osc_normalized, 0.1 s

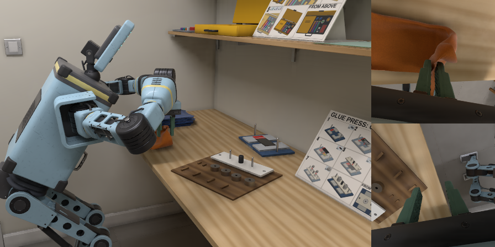R 362 -334 201, -1 -1 -100, -100 8 1, 40. L 461 70 93, -1 -22 -98, -7 -97 22, 8. Base. Camera -28 -1552 613, 35 89 -28, 93 -36 0

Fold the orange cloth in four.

[0.000, 0.000, 0.000, 0.000, 0.000, 0.000, 0.27, 0.006, 0.082, -0.034, -0.026, 0.007, 0.000, 0.90, 0.000, 0.000, 0.000]
